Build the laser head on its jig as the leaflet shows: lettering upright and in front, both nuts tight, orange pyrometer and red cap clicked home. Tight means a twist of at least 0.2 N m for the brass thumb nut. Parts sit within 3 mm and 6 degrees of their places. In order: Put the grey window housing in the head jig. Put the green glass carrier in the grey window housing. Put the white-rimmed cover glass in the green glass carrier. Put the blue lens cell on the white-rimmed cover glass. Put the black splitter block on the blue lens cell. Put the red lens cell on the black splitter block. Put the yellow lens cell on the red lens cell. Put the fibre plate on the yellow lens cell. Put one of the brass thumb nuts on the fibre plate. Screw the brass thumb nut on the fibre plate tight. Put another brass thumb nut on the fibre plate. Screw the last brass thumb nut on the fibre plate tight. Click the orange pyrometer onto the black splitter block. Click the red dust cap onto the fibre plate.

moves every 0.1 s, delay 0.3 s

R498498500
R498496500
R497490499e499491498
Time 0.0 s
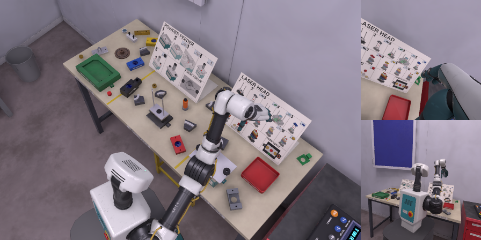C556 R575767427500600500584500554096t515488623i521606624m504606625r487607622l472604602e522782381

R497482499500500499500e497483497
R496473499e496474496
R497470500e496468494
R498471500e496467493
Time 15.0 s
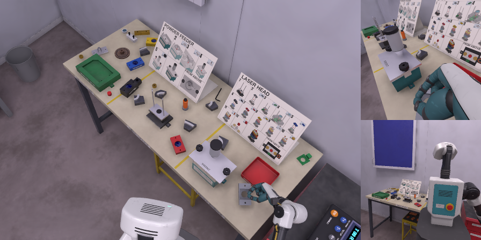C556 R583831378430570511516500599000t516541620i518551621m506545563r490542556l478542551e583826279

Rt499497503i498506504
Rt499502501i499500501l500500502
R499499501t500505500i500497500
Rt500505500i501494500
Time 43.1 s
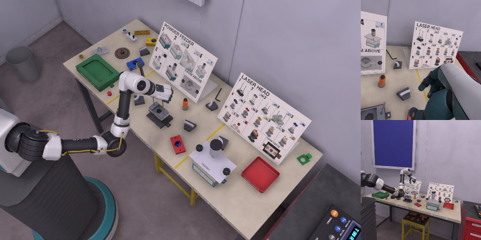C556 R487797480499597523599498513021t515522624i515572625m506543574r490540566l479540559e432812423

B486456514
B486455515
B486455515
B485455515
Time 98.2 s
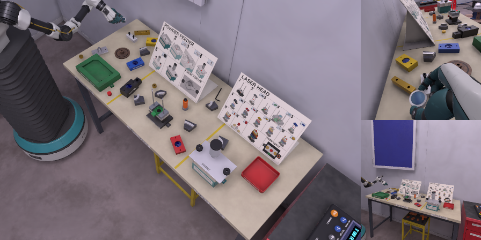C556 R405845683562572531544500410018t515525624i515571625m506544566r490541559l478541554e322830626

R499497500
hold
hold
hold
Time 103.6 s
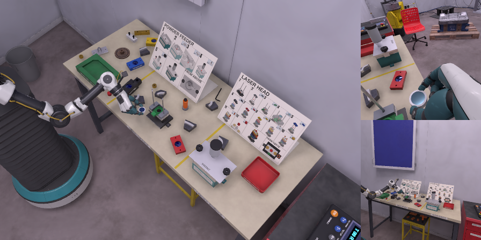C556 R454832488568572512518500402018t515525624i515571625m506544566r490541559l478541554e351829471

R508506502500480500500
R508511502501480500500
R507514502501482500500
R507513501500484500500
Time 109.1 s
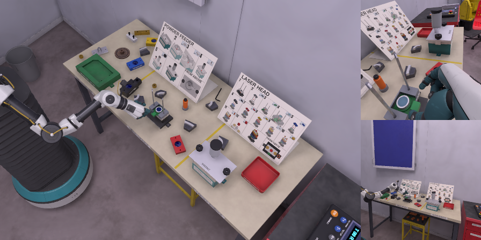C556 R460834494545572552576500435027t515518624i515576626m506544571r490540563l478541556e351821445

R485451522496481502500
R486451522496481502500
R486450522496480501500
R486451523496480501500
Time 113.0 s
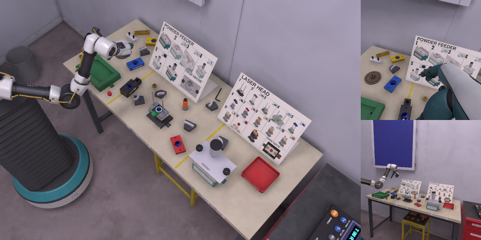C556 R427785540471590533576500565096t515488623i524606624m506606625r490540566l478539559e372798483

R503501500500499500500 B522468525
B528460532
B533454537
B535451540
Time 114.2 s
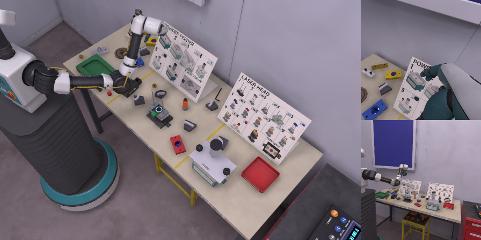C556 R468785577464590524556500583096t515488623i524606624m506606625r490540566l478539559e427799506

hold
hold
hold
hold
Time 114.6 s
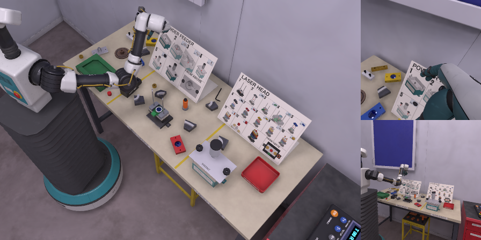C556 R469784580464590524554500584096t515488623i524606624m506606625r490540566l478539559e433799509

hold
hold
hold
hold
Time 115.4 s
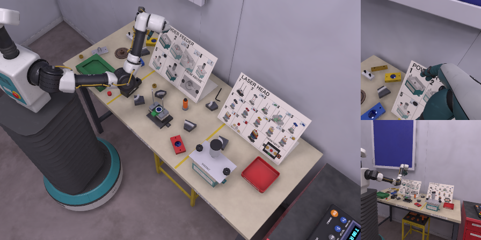C556 R470785580463590524555500584096t515488623i524606624m506606625r490540566l478539559e433798509

R483499516498482496500t500513500i500489500m500488500
R482506516499481496500t500505500m500495500
R482515515499481496500t500504500m500495500
R481530514499482496500
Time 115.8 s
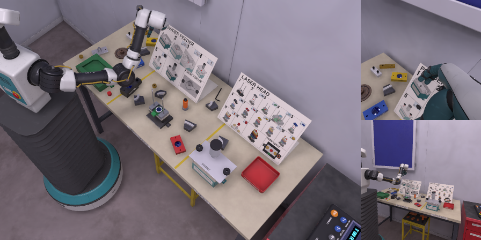C556 R465785585463592514537500593075t515501624i524590625m506594625r490540566l478539559e431795517

R480542515499483496500
R480550516500483496500
R480549515500483496500
R479549515500484497500
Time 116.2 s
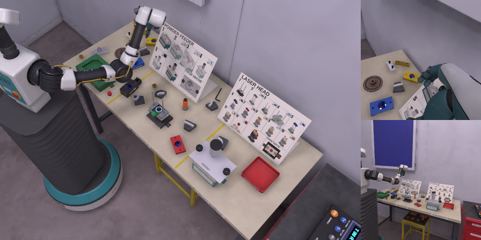C556 R459794590466594505515500599069t515504624i524588625m506589625r490540566l478539559e428797522

R479550515500484497500
R479551515501483496500
R480550515501483496500
R480550515501483496500
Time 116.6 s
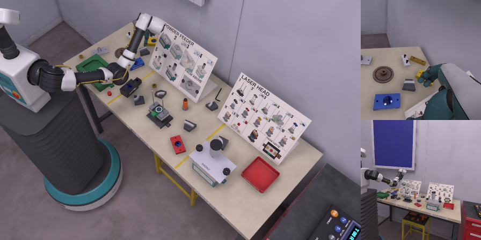C556 R451815596470595497491500600069t515505624i524588625m506589625r490540566l478539559e421806525

R480548514501484496500
R481544512501485496500
R483539511501487497500
R486533510502489497500
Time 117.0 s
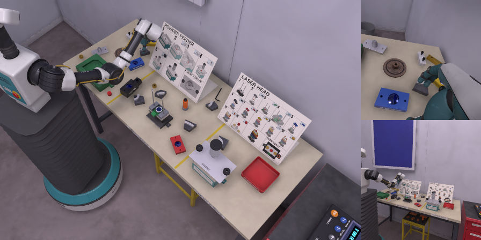C556 R444836602476597492468500595069t515505624i524588625m506589625r490540566l478539559e413811529

R489525508502491498500
R493514504501495499500
R496504501
R498498499500500499500
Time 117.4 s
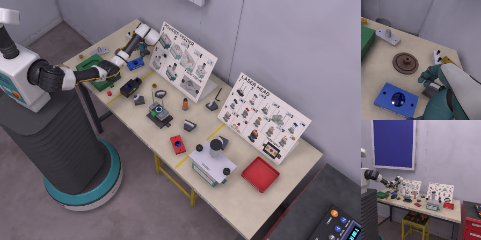C556 R438852606481598490452500587069t515505624i524588625m506589625r490540566l478539559e408812534

hold
hold
R492510496
R485521493
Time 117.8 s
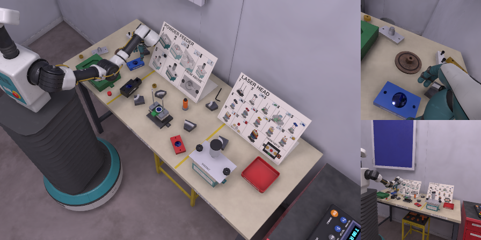C556 R437854607482598489449500586069t515505624i524588625m506589625r490540566l478539559e407811535

R483527491
R487524492
R491520495500499500500
R495516497
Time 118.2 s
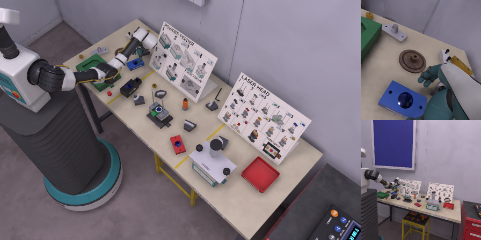C556 R433861605482598489449500586069t515505624i524588625m506589625r490540566l478539559e403817532

R497508499
hold
hold
hold
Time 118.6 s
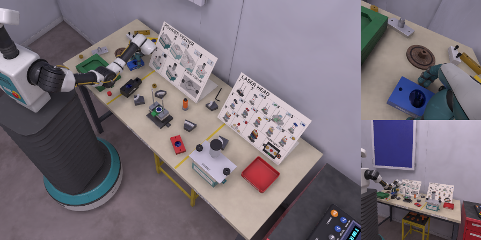C556 R431868603482598489448500586069t515505624i524588625m506589625r490540566l478539559e402820531

Rt500505500i500494500m500495500
hold
Rt500505500i500494500m500495500
Rt500505500i500495500m500495500
Rt500505500i500495500m500495500
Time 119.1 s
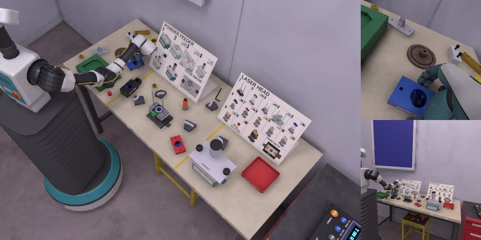C556 R431869603482598489448500586062t515508624i524584625m506585625r490540566l478539559e402820531

Ri500499500m500495500
Rt500499500m500499500
Rt500508500i499496500m500496499r500500499l501500499
Rt501518498i499491499m500492498r500500497l501500497
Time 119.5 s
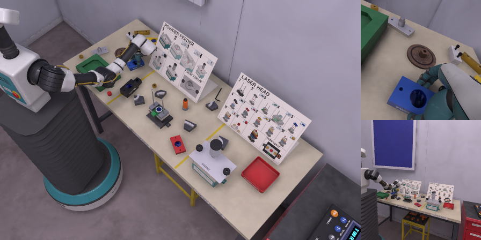C556 R431869603482598489448500586054t515511624i524581625m506581626r490540566l478539559e402820531

Rt501524496i499488499m500489497
Rr500500497
Rt501523495i499486498m500487497r500500497l501501498
Rt501523496l501501498
Rr500500497l500501498
Rr500500497l500500498
R499496500
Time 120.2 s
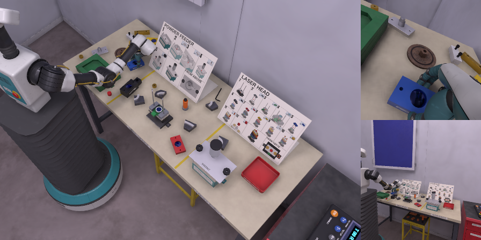C556 R431869603482598489448500586050t515514624i524580625m506580625r490540561l479540555e402820531

R499488499500501500500r500501497l500501498
R498479498500503500500
R497477496501508500500
R496482493500513500500t503524496i499488499r500501499l500501498
R496488491500516500500
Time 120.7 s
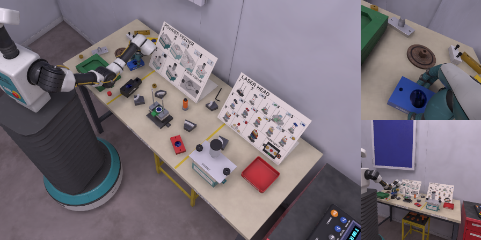C556 R431866603482598489449500586050t515514624i524579625m506579625r490540558l478541553e402821530

R496492491500517500500
R496494491500518500500r500501499
R496495491500519500500
R495495491500518500500
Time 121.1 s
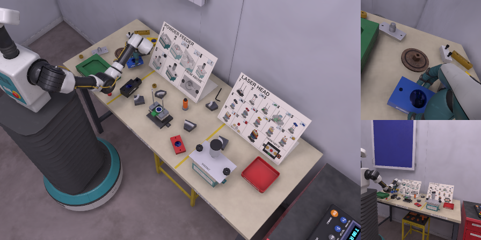C556 R430861601480598493465500594050t515514624i524579626m506579625r490541557l478542551e399829522

R495495490500518500500
R495495491500518500500
R496495491500518500500
R496496492500516500500
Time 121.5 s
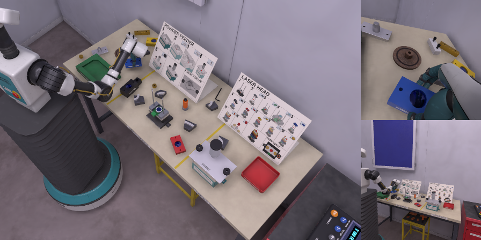C556 R429860597479598498491500600050t515514624i524579626m506579625r490542556l478542550e394835515

R496496492500514500500
R496496494500512500500
R497496495500510499500
R498496497500506499500
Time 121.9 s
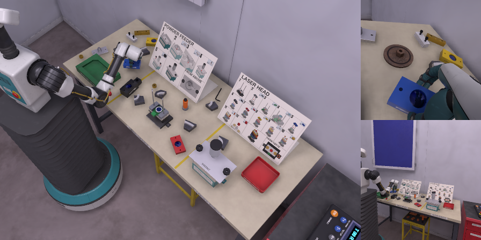C556 R428859594479598503512500599050t515514624i524579626m506579625r490542556l478542550e390839511

R498497498
hold
hold
hold
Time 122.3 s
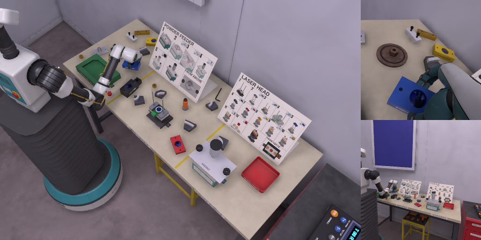C556 R427858592480598506526499596050t515514624i524579626m506579625r490542556l478542550e385841509

hold
R499507500500500501500
R499516500500500503500
R499519500
R500515500
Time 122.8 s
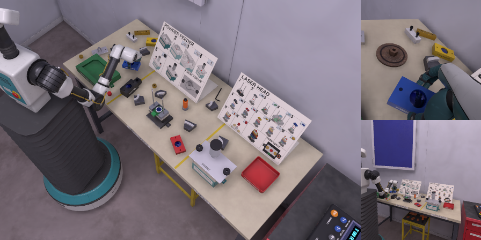C556 R427859592480598506526500597050t515514624i524579626m506579625r490542556l478542550e385842509

R499512500
R498509500
hold
R499499499501500500500m499489498r499501500
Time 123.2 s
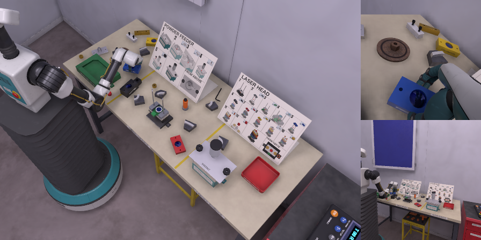C556 R427867593477597506526500597050t515514624i524579626m506579625r490542556l478542550e385842507

R499498499
hold
hold
R499499500t501512499i500494499m500494499
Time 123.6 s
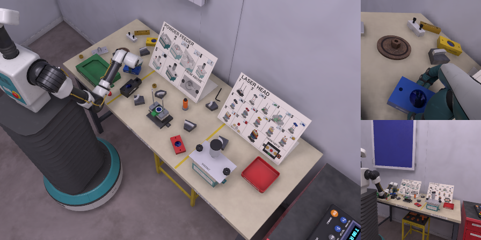C556 R427869593477597506526500597050t515514624i524579626m506579625r490543556l478542550e385842506

Rt500499500i500499500m500499500
Rt500498500i500502500m500502500
Rt500496500i500504500m500504500
Rt500492500i500509500m500510500r500499502l500499501
Rt500492500m500508500r500500504l501498505
Rt500495500i500505500m500505500r500499504l500498504
Rt500499500r501497504l501498506
Rt500501500r501498504l500500503
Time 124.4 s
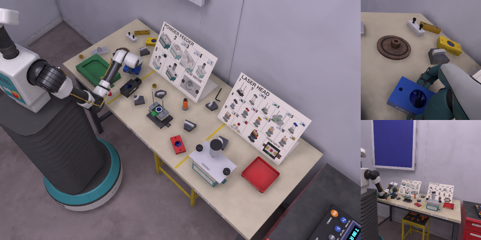C556 R427869593477597506526500597064t515507625i524586626m506586626r490542557l478542551e385843506

Rr500499505l500500503
R500492499l500500502
R502480499l501499502
R508473497501500504500r500500501l501500501
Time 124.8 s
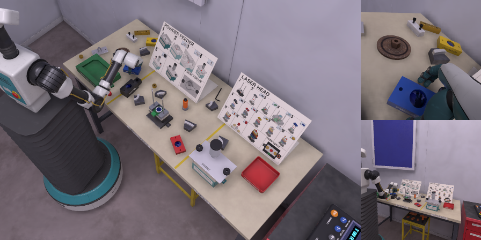C556 R427869593477597506526500597069t515505625i524589626m506589626r490540563l478540557e385843506

R516476495502500510500l501500501
R522485493504500515500
R524494492505500518500
R524500492505500519500
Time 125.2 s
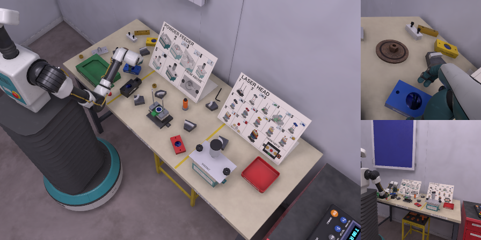C556 R429862592474596507526500597069t515505625i524589626m506589626r490540566l479539559e392840505

R522501493505500517500
R519500494505501515500
R515500495504501513500
R510500496503500509500
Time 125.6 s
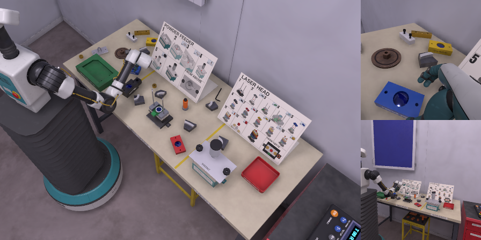C556 R437860590454588512526501597069t515505625i524589626m506589626r490540566l479539559e405835500

R504499498
R500498499501500501500
hold
hold
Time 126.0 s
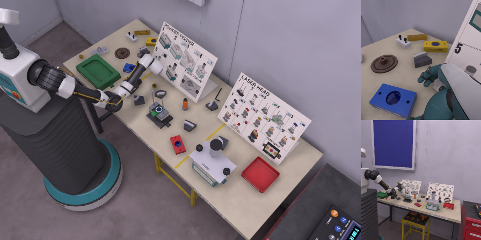C556 R444860588438577516526500597069t515505625i524589626m506589626r490540566l479539559e413829499

hold
hold
R499500500
hold
hold
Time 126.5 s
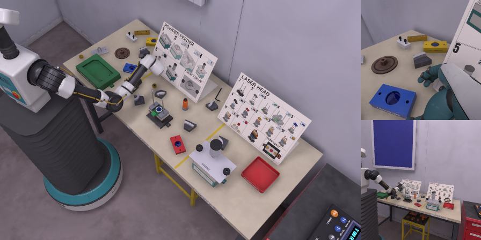C556 R444860588438576517526500597069t515505625i524589626m506589626r490540566l479539559e413829498

hold
R486504503
R474510506
R470514507499501500500
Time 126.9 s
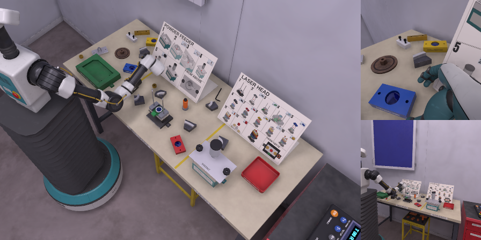C556 R444861588438576517526500597069t515505625i524589626m506589626r490540566l479539559e413829498

R475514506
R482515504
R489513502
R494507501
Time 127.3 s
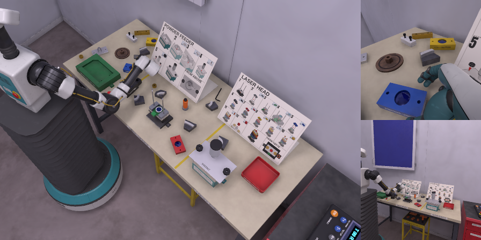C556 R436865590438577517527500596069t515505625i524589626m506589626r490540566l479539559e408833498

hold
hold
Rt500504500i500497500m500495500
hold
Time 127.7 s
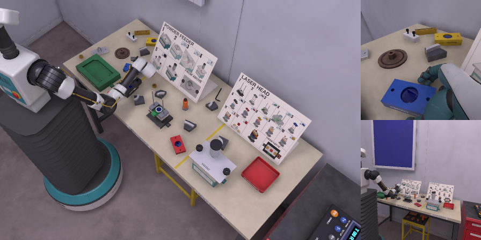C556 R432870591438577517527500596069t515505625i524589626m506589625r490540566l479539559e404836499

Rt500504500i500496500
R499499499t500504500i500496500m500495500
Rt500504500i500496500m500495500
Rt499504500i500496500m500495500
Rt499504500i500495500m500499500
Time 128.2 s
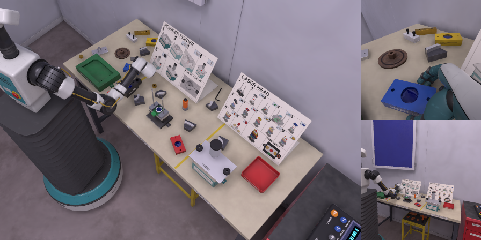C556 R432870591438577517527500596061t516509625i524585626m506584625r490540566l479539559e404836499

Rt500504500
Rt500499500i500500499m500499500
Rt501511498i499494499m500493498r500500499l500500499
Rt501524496i499488499m500487497r500500497l500500497
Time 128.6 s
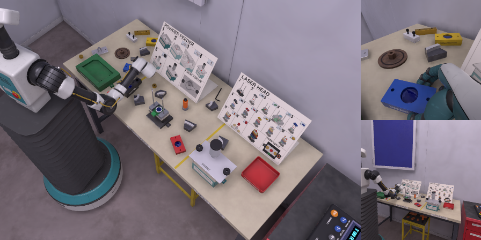C556 R432870591438577517527500596054t515512625i524582625m506582626r490540566l479539559e404836499

Rt502533492i498483498m499483496
Rr500500497
Rt502533492i498482497m499482496r500500497l501501498
Ri499482497l501501498
Rr500500497l501501498
Rr500500497l500500498
hold
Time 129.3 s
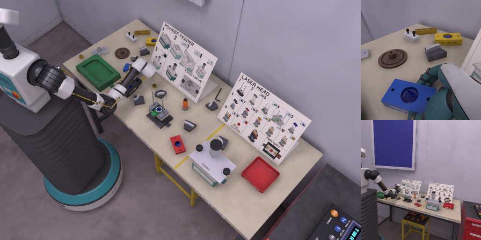C556 R432870591438577517527500596050t515515624i523580625m506580625r490540562l479540556e404836499

R499493500r500501497l500500498
R499483499
R500468499
R503457498501501500500t504534491r500501499l500501499
R506449497
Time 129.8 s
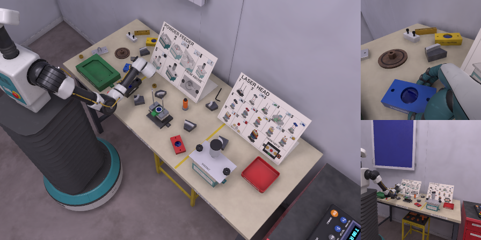C556 R432869591438577517527501596050t514514624i524579625m506580625r490541558l479540553e404836499

R508445496500501501500
R508444496500501501500r499501499l500501499
R508445496500502501500
R509445495
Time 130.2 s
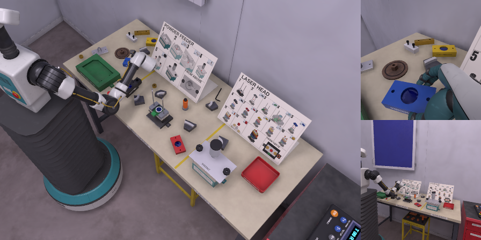C556 R434852590438577518528500596050t514515624i524579625m506580625r490542557l478541552e408834496

R509445495500501500500
R509444495500502500500
R508445495
R508446495501501501500
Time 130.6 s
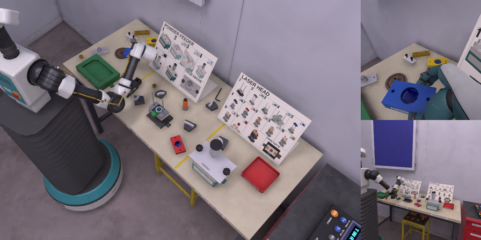C556 R438831588438576519530501595050t514515624i524579625m506580625r490542556l478542551e416828496

R509445496501501501500
R513451494500503501500
R520462490500504501500
R524477488501504501500
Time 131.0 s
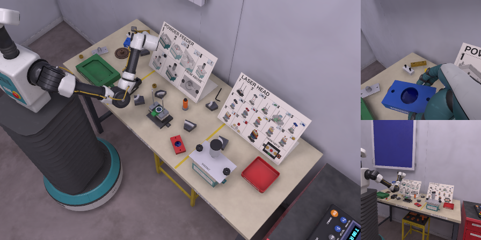C556 R443807586438576521533500595050t514515624i524579625m506580625r490542556l478542551e426816498

R526488487501504501500
R520495490500504501500
R509497495
R501497499
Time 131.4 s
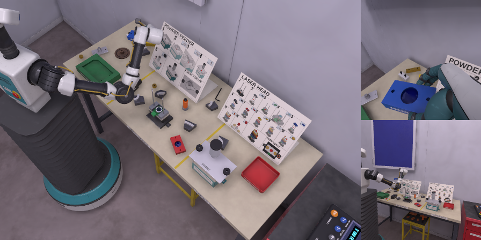C556 R452797582439575525538500593050t514515624i524579625m506580625r490542556l478542551e432808496

hold
hold
Rt505534491r500501500
R498498499501500500500
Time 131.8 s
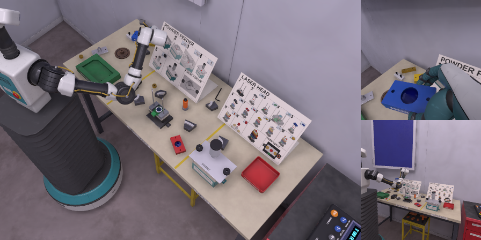C556 R455797581439575526540501592050t514515624i524579625m506580625r490542556l478542551e433807495

B499498498
B495494492
B488488483
B482483475
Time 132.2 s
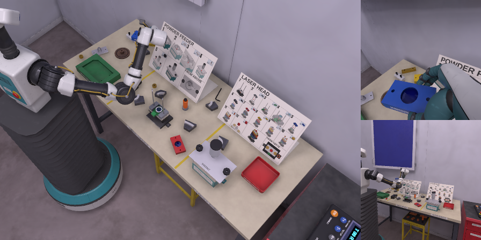C556 R455797581439575526540500592050t515515624i524579625m506579625r490543556l478542551e433807495

B478478468
B474474463
B472472459
R498497501 B472472459
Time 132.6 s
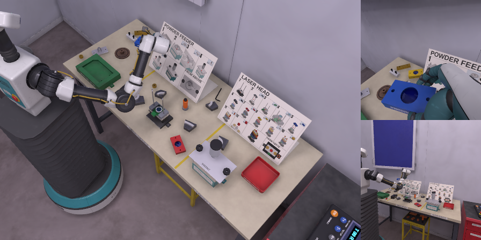C556 R462797566441575530545500589050t515515624i524579625m506579625r490543556l478542551e434807482

B473473460
B475476464
B479479469
B483483476
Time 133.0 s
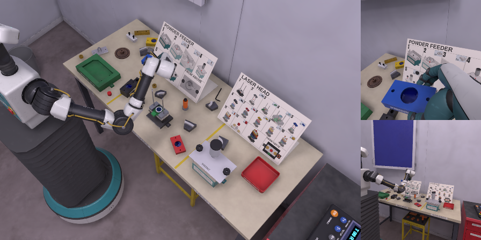C556 R473797530445575537556500583050t515515624i524579625m506579625r490543556l478542551e435807453

B489489484
hold
hold
hold
